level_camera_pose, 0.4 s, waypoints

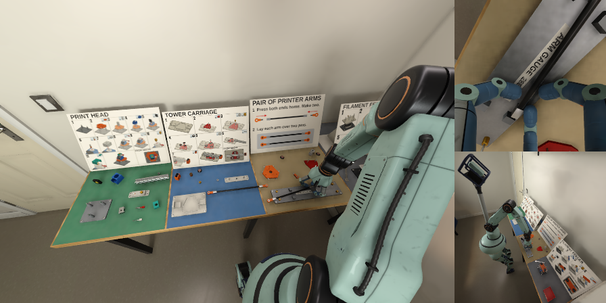R 411 688 347, 0 100 0, -29 0 96, 25, tips 0 -21 133, 17 10 133, -17 10 132. Base. Head -8 50. Camera 696, 0 77 64, 100 0 0
R603672337500600500471500596025t500500500i500500500m500500500 B500500500 E500500

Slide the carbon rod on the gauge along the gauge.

R603673337500600501471499596017t500504500i497497500m504498501 E501500
